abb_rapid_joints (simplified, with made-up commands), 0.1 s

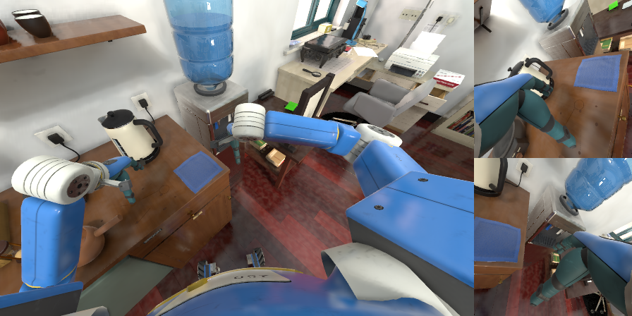R joints 54 48 -52 128 39 -97 76, 503 -82 1012, 0 0 -100, 100 0 0, 96, tips 15 -12 123, 21 106 124, 4 106 125. L joints 8 32 1 144 28 -109 28, 430 246 1006, 0 0 -100, -100 0 0, 96, tips 15 12 123, 21 -106 124, 4 -106 125. Torso joints 655. Base. Head -12 52. Camera 127 -12 1439, 61 -13 -78, -20 -98 0
T_ROB_R: MoveAbsJ [53.6,47.8,-51.6,127.8,39.0,-97.3,75.7], v10, fine, tool0;
T_ROB_R: g_MoveTo 96.0;
T_ROB_R: Set_thumb [15.0,-12.0,123.1];
T_ROB_R: Set_index [21.2,105.6,124.3];
T_ROB_R: Set_middle [4.0,106.3,125.3];
T_ROB_L: MoveAbsJ [8.2,31.9,0.8,143.9,28.3,-109.0,27.9], v10, fine, tool0;
T_ROB_L: g_MoveTo 96.0;
T_ROB_L: Set_thumb [15.1,12.0,123.1];
T_ROB_L: Set_index [21.2,-105.7,124.2];
T_ROB_L: Set_middle [4.1,-106.2,125.3];
Set_torso [654.6];
Set_base [0.0,0.0,0.0];
Set_head [-11.6,51.5];

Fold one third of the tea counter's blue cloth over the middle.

T_ROB_R: MoveAbsJ [52.8,49.1,-50.9,128.3,39.3,-96.3,75.3], v60, fine, tool0;
T_ROB_L: MoveAbsJ [9.2,31.7,-0.7,144.2,27.3,-110.0,28.8], v60, fine, tool0;
Set_base [0.6,-22.7,2.8];
Set_head [-11.5,51.5];
